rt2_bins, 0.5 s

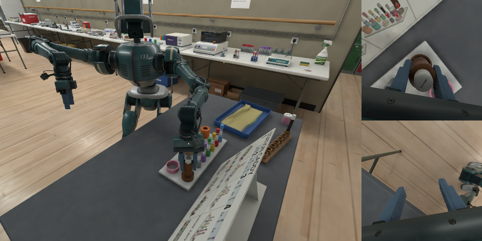R 428 -243 913, 18 0 -98, -92 -35 -17, 60. L 670 353 810, 28 4 -96, 14 -99 0, 37. Base. Camera 1152 364 1333, -84 -7 -55, -9 100 1

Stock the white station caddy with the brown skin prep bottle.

0 128 128 128 128 128 128 116 128 128 127 128 128 128 139 128 128 128
